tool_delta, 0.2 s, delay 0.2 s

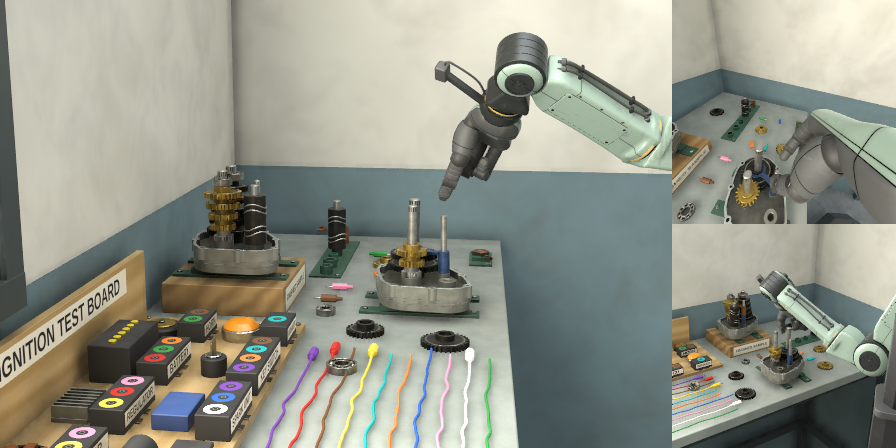R 179 254 1490, -40 91 13, 26 -2 97, 13, tips 20 34 149, 21 79 150, 8 52 89, -14 49 80. Base. Camera 457, 0 21 98, 100 0 0

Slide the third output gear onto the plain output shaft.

R500500500500500500595t500454499i508545500m499563561r500500499
